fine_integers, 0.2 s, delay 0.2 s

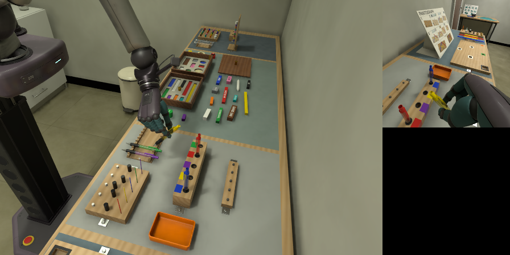R 572 -9 154, 49 0 -87, 0 -100 0, 0, tips 15 36 124, 16 57 126, 7 45 62, -10 43 56, -22 42 51. Base. Camera 752 -544 649, -16 75 -64, 97 25 5
57204,-870,15424,30391,72,7953,19,1481,3600,12415,1598,5732,12588,669,4507,6240,-1025,4253,5611,-2180,4162,5102,0,0,0

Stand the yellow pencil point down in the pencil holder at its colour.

60325,-4595,15951,28555,9,12968,9,1657,4860,11997,1790,4522,12177,667,4505,6222,-1040,4282,5603,-2107,4082,5173,-1,-10,0
